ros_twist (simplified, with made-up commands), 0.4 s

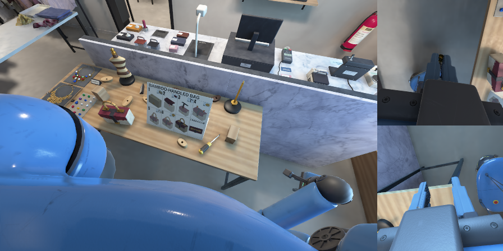R 313 -412 1065, 23 -20 -95, -97 6 -25, 39. L 109 890 1240, 2 12 -99, 99 -16 0, 7. Base. Head 18 60. Camera 94 23 1719, 47 15 -87, 31 -95 0

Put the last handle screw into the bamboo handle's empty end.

right_twist: {linear: {x: 0.000, y: 0.000, z: 0.000}, angular: {x: 0.00, y: 0.00, z: 0.00}}
right_gripper: {position: 0.039}
left_twist: {linear: {x: 0.000, y: 0.000, z: 0.000}, angular: {x: 0.00, y: 0.00, z: 0.00}}
left_gripper: {position: 0.000}
cmd_vel: {linear: {x: -0.006, y: 0.107}, angular: {z: 0.026}}
head: {pan: 0.00, tilt: 0.00}
